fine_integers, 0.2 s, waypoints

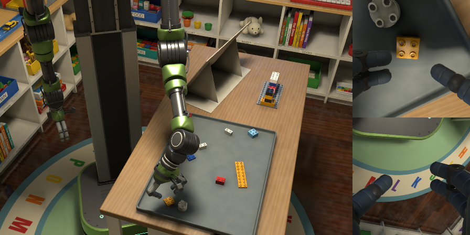R -77 -253 627, 38 8 -92, 90 19 39, 45, tips 0 -32 145, 12 30 147, -12 30 147. L 532 116 827, 0 2 -100, 27 -96 -2, 41, tips 0 30 130, 12 -29 131, -12 -29 130. Base. Camera 1442 -87 1989, -73 19 -65, 24 97 1
-7734,-25265,62665,18055,22161,4443,4486,0,-3163,14548,1152,3033,14664,-1151,3033,14664,53214,11558,82676,-30923,-4239,-41,4143,0,2986,12972,1152,-2852,13066,-1151,-2882,13042,0,0,0

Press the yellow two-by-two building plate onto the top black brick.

-7714,-25276,62662,18045,22152,4447,4537,0,-3247,14523,1152,3067,14670,-1151,3067,14670,53174,11566,82665,-30926,-4258,-43,4141,0,2980,12966,1152,-2818,13040,-1152,-2890,13033,-1,2,0
